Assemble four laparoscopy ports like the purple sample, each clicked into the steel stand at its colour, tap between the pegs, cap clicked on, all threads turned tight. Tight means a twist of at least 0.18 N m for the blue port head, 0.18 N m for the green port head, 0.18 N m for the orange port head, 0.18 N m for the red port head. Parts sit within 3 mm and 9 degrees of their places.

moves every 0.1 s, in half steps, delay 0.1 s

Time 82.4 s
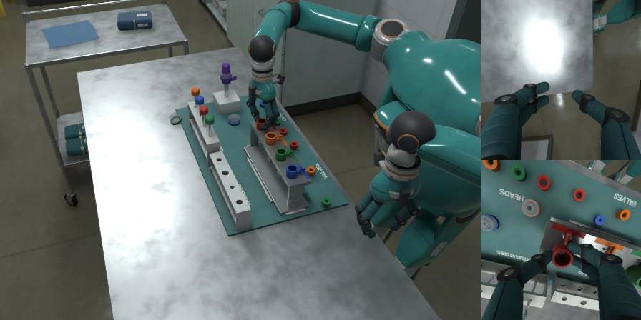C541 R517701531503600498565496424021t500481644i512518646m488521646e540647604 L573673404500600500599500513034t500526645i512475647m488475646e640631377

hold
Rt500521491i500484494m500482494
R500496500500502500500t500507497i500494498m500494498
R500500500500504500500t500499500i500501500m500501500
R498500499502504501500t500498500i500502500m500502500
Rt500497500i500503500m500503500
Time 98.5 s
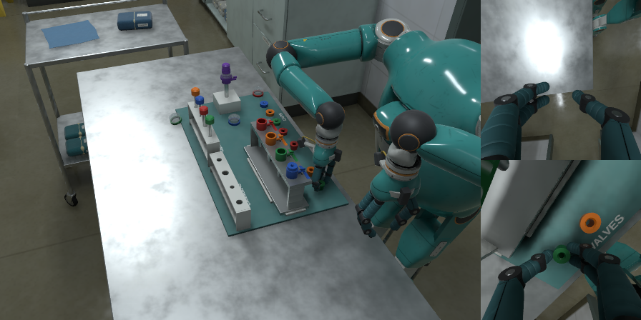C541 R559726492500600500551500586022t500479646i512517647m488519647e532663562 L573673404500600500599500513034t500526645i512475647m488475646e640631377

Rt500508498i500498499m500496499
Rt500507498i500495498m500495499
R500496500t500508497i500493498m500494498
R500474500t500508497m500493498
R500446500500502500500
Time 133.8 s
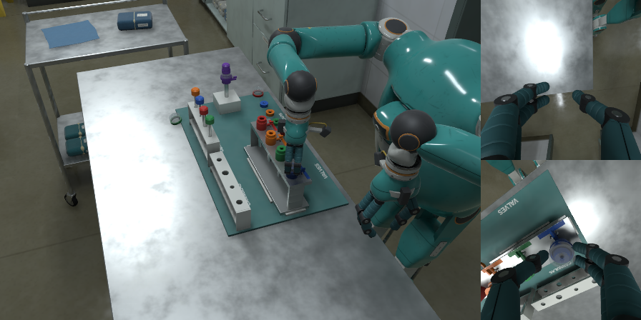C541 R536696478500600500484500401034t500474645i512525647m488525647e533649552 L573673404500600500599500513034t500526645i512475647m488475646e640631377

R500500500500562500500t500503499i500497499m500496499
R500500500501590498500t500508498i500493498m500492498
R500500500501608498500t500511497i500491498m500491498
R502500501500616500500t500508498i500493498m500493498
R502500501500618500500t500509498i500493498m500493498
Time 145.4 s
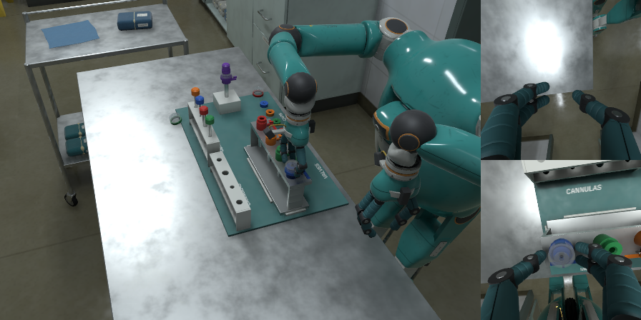C541 R536697477500600500454500589044t500469645i512530647m488530647e533647552 L573673404500600500599500513034t500526645i512475647m488475646e640631377

R500500500500402500500
R500500500500422500500t500504500i500496500m500496500
R500500500500452500500t500511500i500489500m500488500
R500500500500484500500t500504499i500497499m500497499
R500500500500524500500t500502500i500500499m500499500
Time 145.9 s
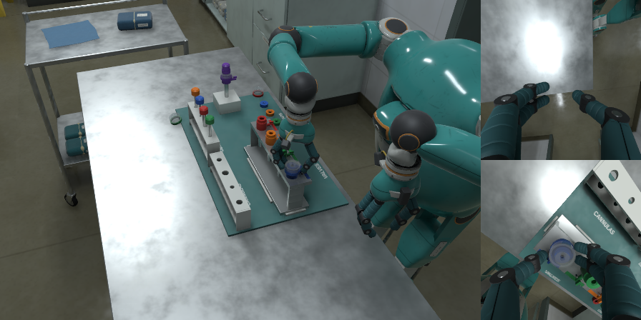C541 R536697477500600500408500539034t500474646i512525647m488525647e533647552 L573673404500600500599500513034t500526645i512475647m488475646e640631377

R500500500500560500500t500505499i500496499m500496499
R500500500500588500500t500511497i500491498m500490498
R498500499500604500500t500515495i500487497m500487496
R498500499501612498500
R498500499501614498500t500515495m500489497
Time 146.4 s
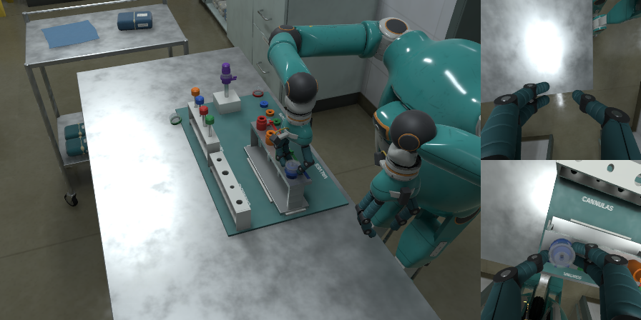C541 R536697477499600500454500589031t500476645i512524646m488523646e533647552 L573673404500600500599500513034t500526645i512475647m488475646e640631377

R498500499500614500500
R498500499500614500500
R498500499500616500500
R498500501501616498500
R499500502501614498500e501488502
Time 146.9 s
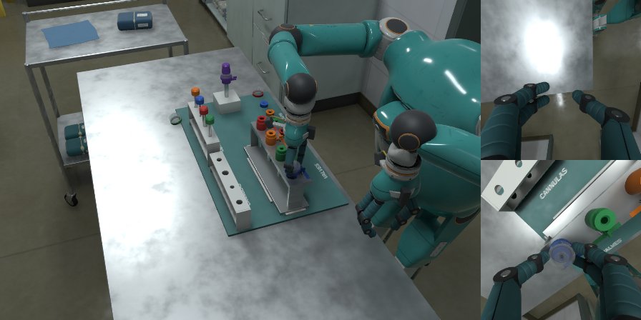C541 R536697477500600500555500583031t500476645i512524646m488523646e533646552 L573673404500600500599500513034t500526645i512475647m488475646e640631377

R499500502500610500500
R499500502500598500500
R499500502500578500500
R499500502500546500500
hold
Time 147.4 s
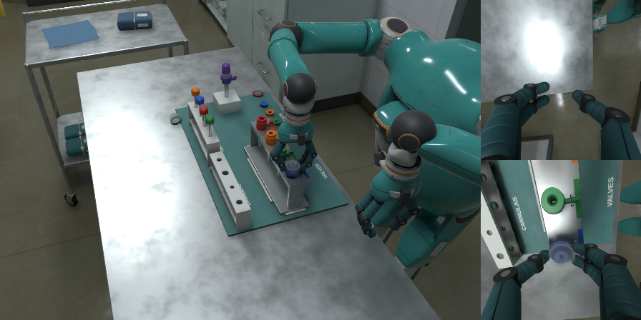C541 R535697477500600500599500512031t500476645i512524646m488523646e533643552 L573673404500600500599500513034t500526645i512475647m488475646e640631377

hold
hold
R499500502500512500500
R499500502500528500500
R499500502501538498500
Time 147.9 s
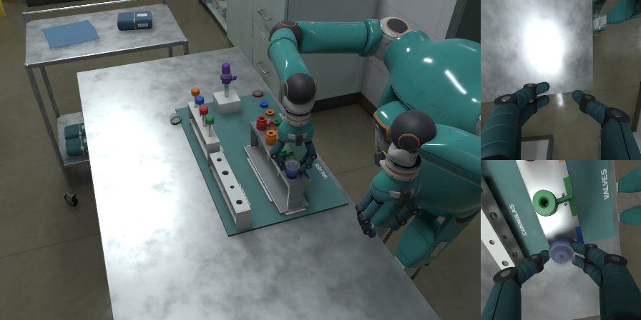C541 R535697477500600500600500503031t500476645i512524646m488523646e533643552 L573673403500600500599500513034t500526645i512475647m488475646e640631377

R499500502501544498500
R501500502500548500500
R501500502500550500500
R501500502500550500500
R501500502500548500500
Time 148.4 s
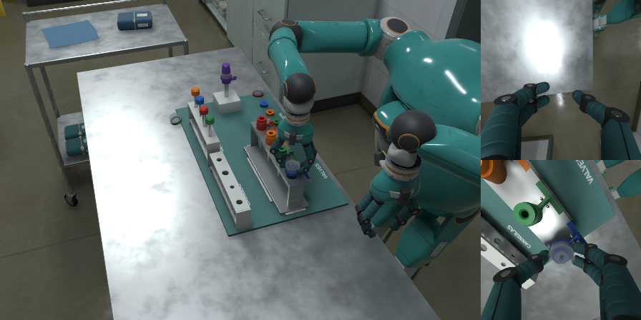C541 R535697478500600501593500462031t500476645i512524646m488523646e533643552 L573673403500600500599500513034t500526645i512475647m488475646e640631377

R501500502500548500500
R501500502500548500500
R500500500500538500500
R500500500500486500500
hold
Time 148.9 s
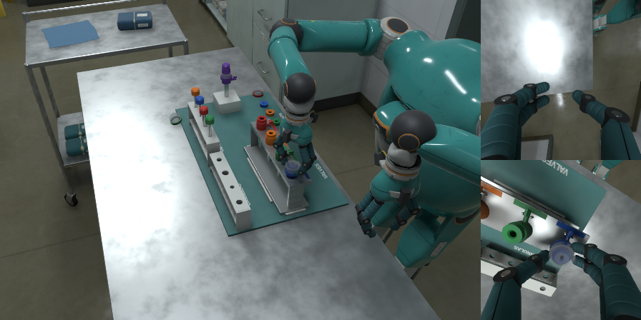C541 R535697478500600501574500433031t500476645i512523646m488524647e533642552 L573673404500600500599500513034t500526645i512475647m488475646e640631377

hold
hold
hold
R500500500500502500500t500509497i500494498m500493498
R500500500500506500500t500502500i500499500m500499500
Rt500499500i500501500m500501500
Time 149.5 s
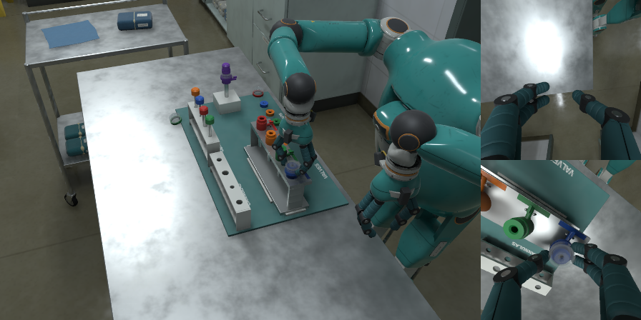C541 R535697478500600501580500440031t500476645i512524646m488524647e533642552 L573673404500600500599500513034t500526645i512475647m488475646e640631377

Rt500497500i500502500m500502500
Rt500497500i500503500m500503500
Rt500496500i500505500m500505500
Rt500496500
hold
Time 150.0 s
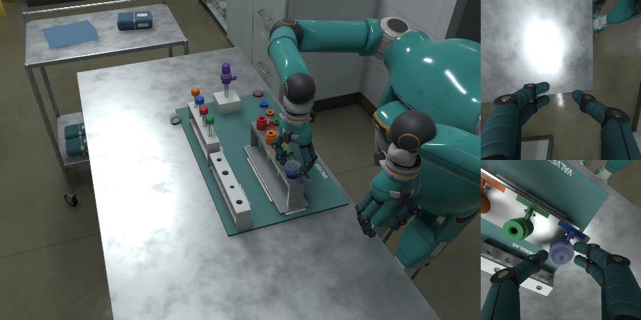C541 R535697478500600501579500439042t500470645i512529646m488529647e533642552 L573673404500600500599500513034t500526645i512475647m488475646e640631377

R500496500t500497500i500503500m500503500
R499476502
R498456506t500498500
R498456514
R495470526500498500500
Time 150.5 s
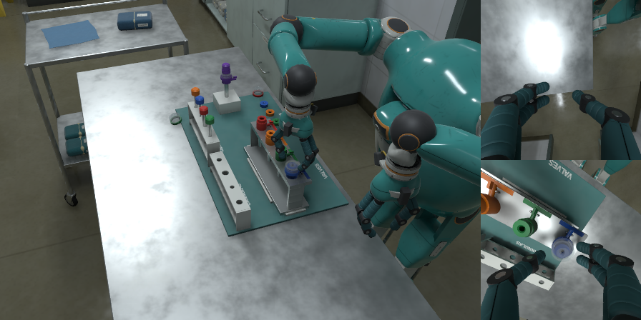C541 R535690479500600500579500439048t500467645i512532646m488532647e534639554 L573673404500600500599500513034t500526645i512475647m488475646e640631377

R490478553
R484478583500496500500
R480488608500496500500
R479500619500496500500
R478506622500494500500
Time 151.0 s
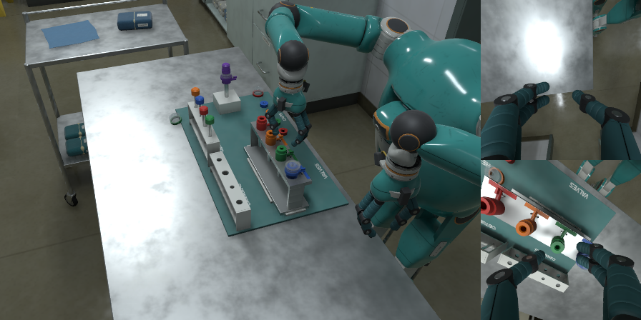C541 R531686502500600500581500441048t500467645i512532646m488532647e533637577 L573673404500600500599500513034t500526645i512475647m488475646e640631377

R478506622502494499500
R478508622502496499500
R478514621502496501500
R478526621500494500500
R480536615500494500500
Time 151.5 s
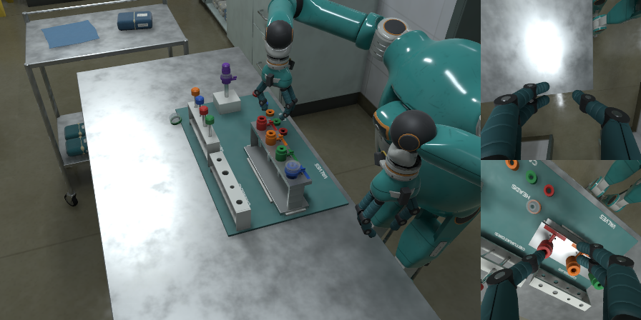C541 R525690535500600500584500446048t500467645i512532646m488532647e544639607 L573673404500600500599500513034t500526645i512475647m488475646e640631377

R483546597
R486550577502498501500
R491544551
R494536531
R494552523500498500500e511508513
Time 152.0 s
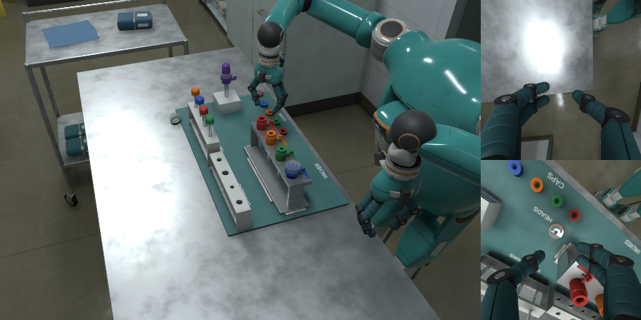C541 R522702553500600500585500448048t500467645i512532646m488532647e553641621 L573673404500600500599500513034t500526645i512475647m488475646e640631377

R494576521e508514510
R498578516
R499562510
R499534504
hold
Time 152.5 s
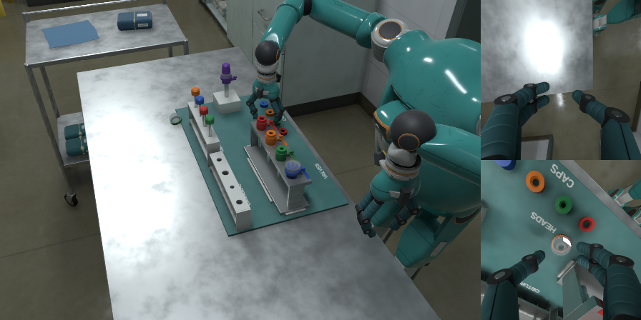C541 R521718557500600500586500448048t500467645i512532646m488532647e554645623 L573673404500600500599500513034t500526645i512475647m488475646e640631377

hold
hold
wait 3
R498518499
R497538497
R499544498500502500500
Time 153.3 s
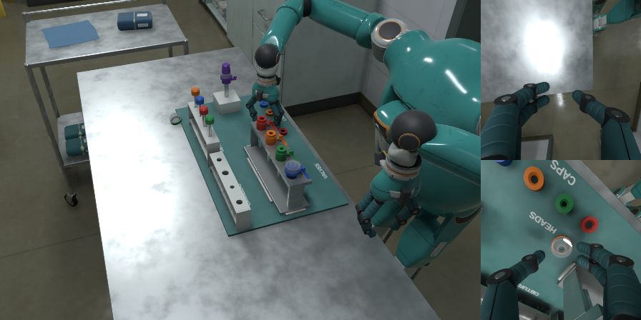C541 R521722557500600500586500448048t500467645i512532646m488532647e554647622 L573673404500600500599500513034t500526645i512475647m488475646e640631377

R498536499500504500500t500504500i500496500m500495500
R500522500500502500500t500508500i500493500m500492500
R500506500500496500500t500504499i500497500m500497499
R500500500t500502500i500498500m500497500
Rt500504500i500496500m500495500
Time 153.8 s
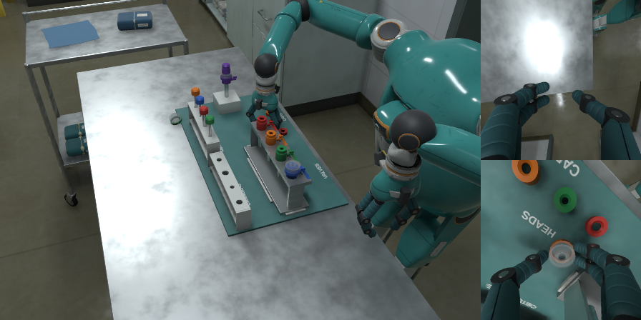C541 R520727557500600500586500448038t500472645i512527646m488527646e553650622 L573673404500600500599500513034t500526645i512475647m488475646e640631377

Rm500496500
Rt500504500i500496500m500495500
Rt500502499i500499499m500498499
Rt500507498i500496499m500494498
R500500500t500511496i500492498m500491497
Rt500512496
R500494500i500492498m500490498
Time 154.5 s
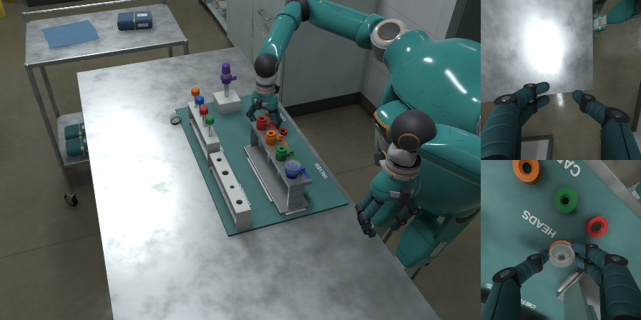C541 R520727557500600500586500448032t500475645i512524646m488524646e553650622 L573673404500600500599500513034t500526645i512475647m488475646e640631377

R500472500t500511497
R500446500
R501426498500494500500
R502416494500482500500
R502412486500456500500
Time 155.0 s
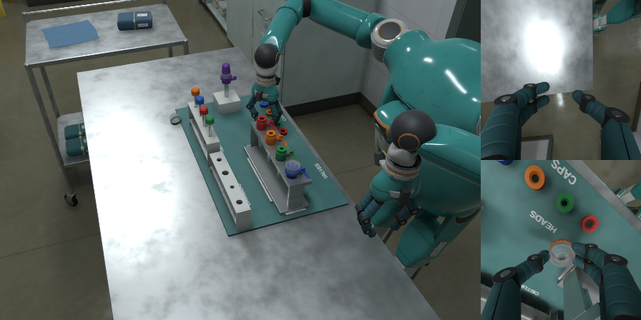C541 R520714556500600500587500451032t500476645i512524646m488524647e554644623 L573673404500600500599500513034t500526645i512475647m488475646e640631377

R501416480500434500500
R501438480501436498500
R502462484502450499500
R502476486502458501500
R500476485500454500500e492490490
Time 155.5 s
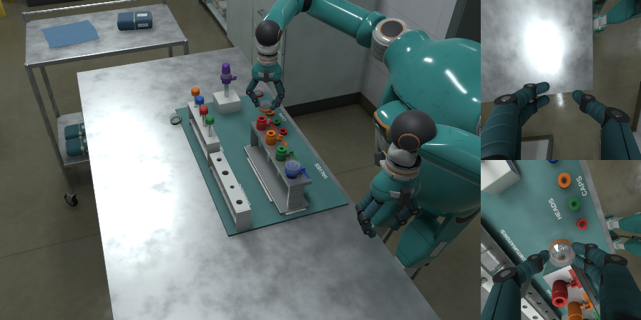C541 R521698552500600500600500499032t500476645i512524646m488524647e552640619 L573673404500600500599500513034t500526645i512475647m488475646e640631377

R501474480500436500500e489492487
R502472476500418500500e486494482
R501472473500410500500
R501474473500414500500
R503484480500432500500
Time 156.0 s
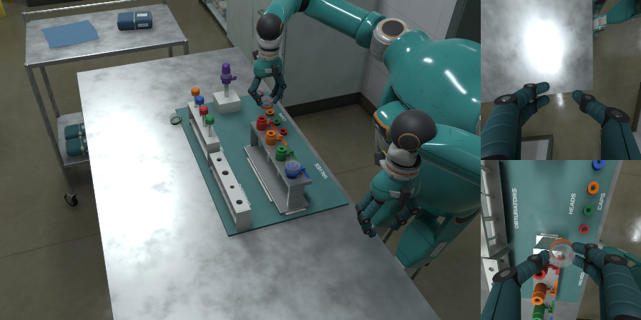C541 R521690546500600500578500562032t500476645i512524646m488524647e548639615 L573673404500600500599500513034t500526645i512475647m488475646e640631377

R502488484500450500500
R501490488500460500500
R502492486500458500500
R501490482500440500500
R500486477499422502500
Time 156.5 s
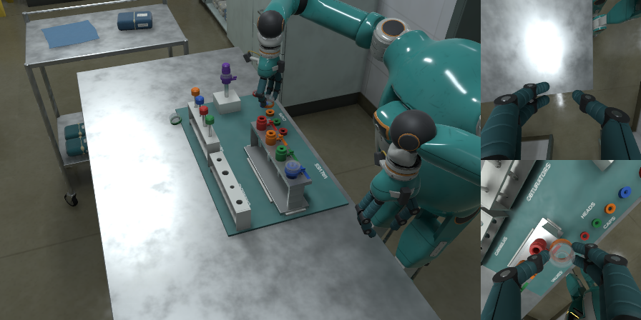C541 R522687542500600500541500591032t500476645i512524646m488524647e546640611 L573673404500600500599500513034t500526645i512475647m488475646e640631377

R501488471499408502500
R504492470500400500500e484500473
R502494468500398500500
R502496468499398502500
R503500472500402500500
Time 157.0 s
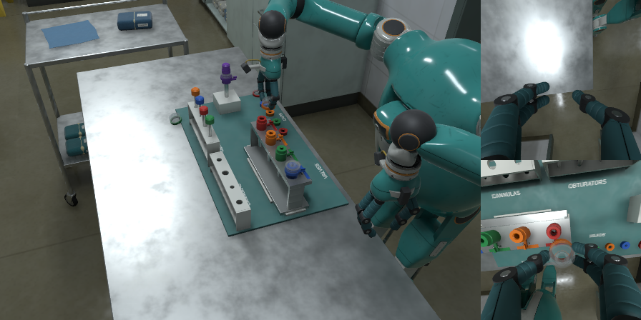C541 R522685534500600500456500590032t500476645i512524646m488524647e541641604 L573673404500600500599500513034t500526645i512475647m488475646e640631377

R502500476502414501500
R501500480500436500500
R500500485499454502500
R501500490499462502500
R501500488500460500500
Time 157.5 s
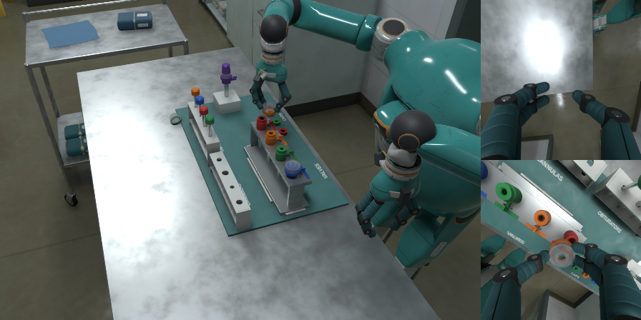C541 R523685528500600500411500545032t500476645i512524646m488524647e539643599 L573673404500600500599500513034t500526645i512475647m488475646e640631377

R503502482500444500500
R502504476500424500500
R501504471500408500500e492486477
R502504469500400500500e492482475
R502502469499396502500e491496473
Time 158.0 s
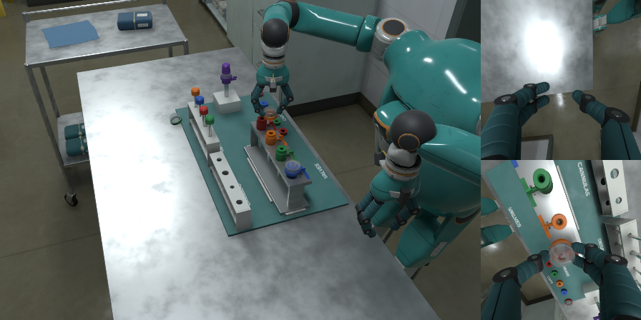C541 R523686522500600500402500481032t500476645i512524646m488524647e537643594 L573673404500600500599500513034t500526645i512475647m488475646e640631377

R502504468499396502500e489508470
R502504469500402500500
R503504474500410500500
R503508480499432502500
R501512488499458502500
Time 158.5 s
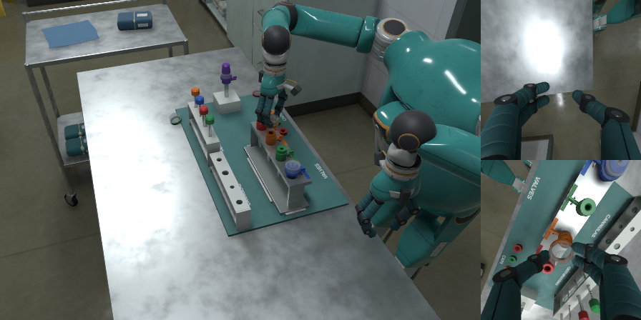C541 R524687514500600500452500412032t500476645i512524646m488524647e534645587 L573673404500600500599500513034t500526645i512475647m488475646e640631377

R500508494500482500500
R501504498
R500502500500500500500
hold
hold
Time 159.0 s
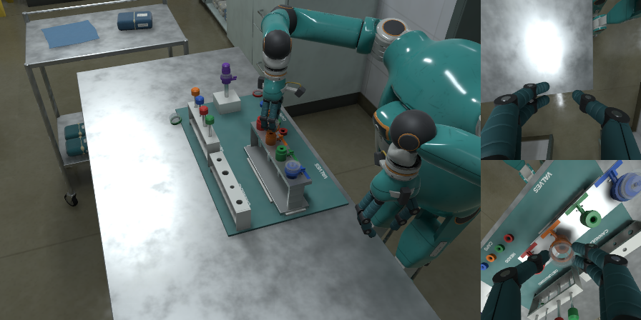C541 R524688513500600500464500407032t500476645i512524646m488524647e534646586 L573673404500600500599500513034t500526645i512475647m488475646e640631377

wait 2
R500510500499500502500
R499522502497498503500
R499526502
R499522502
R500522500
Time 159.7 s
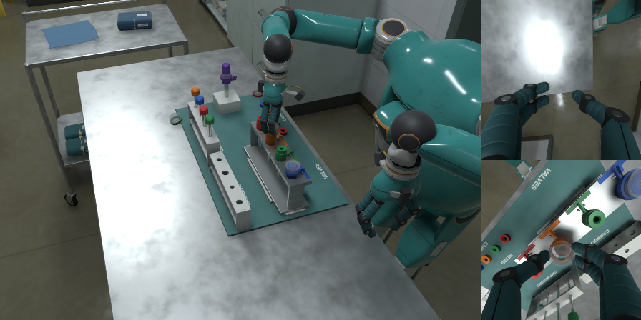C541 R524692514498600498465498407032t500476645i512524646m488524647e534648588 L573673404500600500599500513034t500526645i512475647m488475646e640631377

R501520498
R501512498
hold
hold
R499502502500532500500
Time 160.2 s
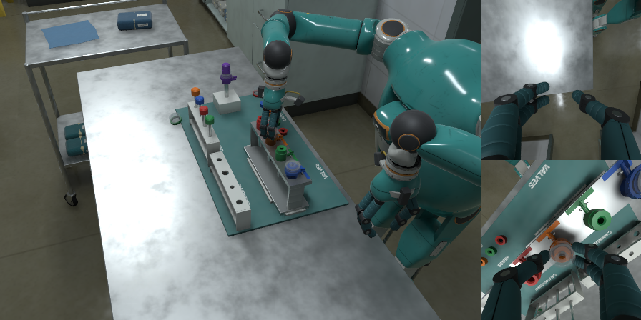C541 R524695513498600498465498407031t500476645i512524646m488524647e534650588 L573673404500600500599500513034t500526645i512475647m488475646e640631377

R502502501500566500500
R502502501501592498500
R502502501501608498500t500510498i500491498m500489497
R502502501501616498500
R502502501500616500500e501490496
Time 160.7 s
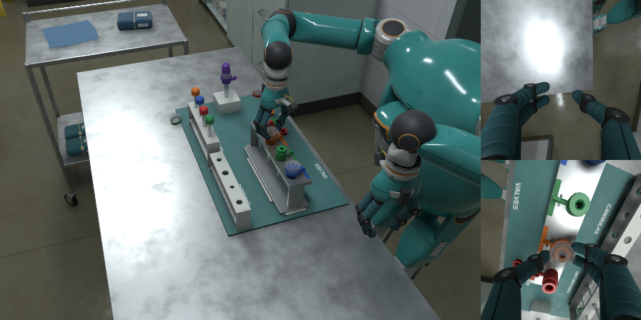C541 R524696513498600500412498453031t500476645i512524646m488524647e534649586 L573673404500600500599500513034t500526645i512475647m488475646e640631377

R500502500500618500500
R500502500500620500500
R500502500499618498500
R500502500499618498500
R500502500500618500500
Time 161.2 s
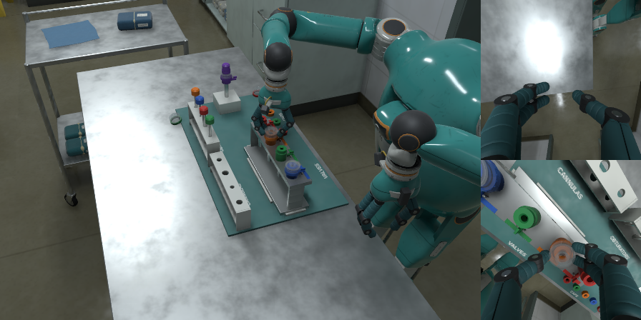C541 R524696513499600501417499556031t500476645i512524646m488524647e534648585 L573673404500600500599500513034t500526645i512475647m488475646e640631377

R500502500502618501500
R500502500501616498500e500490500
R500502500501618498500
R499502502500618500500
R499502502500618500500
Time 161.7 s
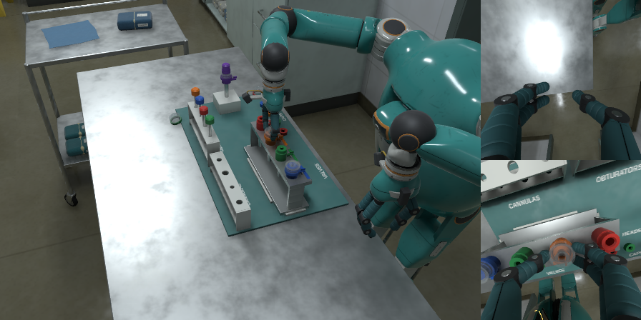C541 R523696513501600502510498599031t500476645i512524646m488524647e534646585 L573673404500600500599500513034t500526645i512475647m488475646e640631377

R499502502500616500500
R499502502501618498500
R499502502499618498500
R499502502498618499500
R499502502500618500500
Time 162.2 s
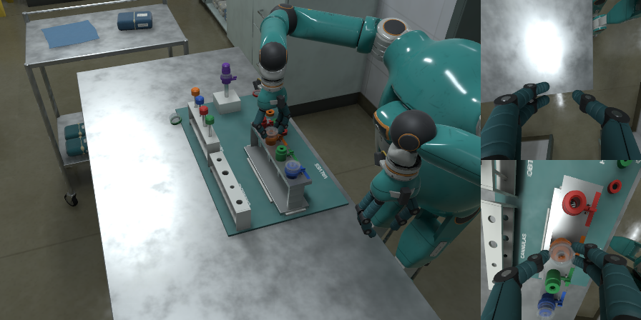C541 R523696513502600499592498539031t500475646i512524646m488524647e534645587 L573673404500600500599500513034t500526645i512475647m488475646e640631377

R499502502501618498500e503488505
R501502502501616498500
R501502502501616498500
R501502502500616500500
R501502502498614499500
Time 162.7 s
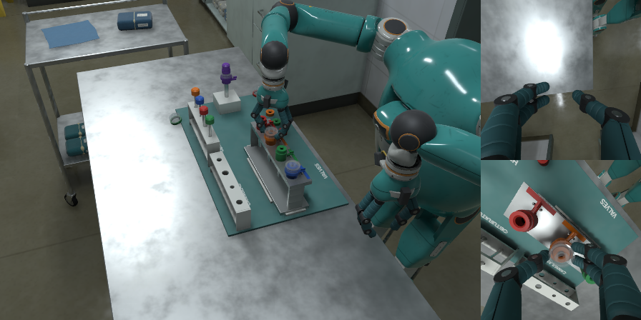C541 R523696513501600498578498437031t500475646i512524646m488524647e535643588 L573673404500600500599500513034t500526645i512475647m488475646e640631377

R501502502498600499500
R501502502501580498500
R499502502501546498500
hold
R499502502500504500500
